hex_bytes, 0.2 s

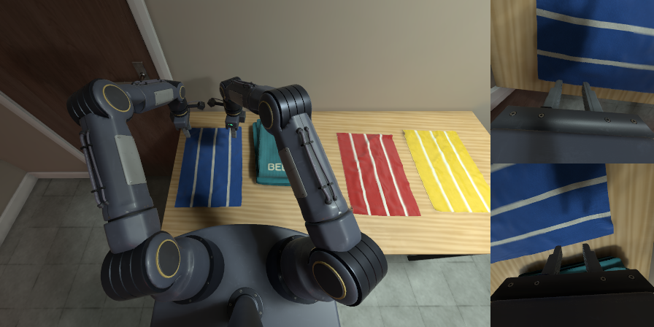R -44 691 554, 0 100 -1, 16 1 99, 36. L -256 709 569, 0 100 0, 5 0 -100, 35. Base. Head 0 60. Camera 1591, 0 87 49, 100 0 0

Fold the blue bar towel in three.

82E8358648077F66CCAB480B8378087FF804868AE8800800800800800
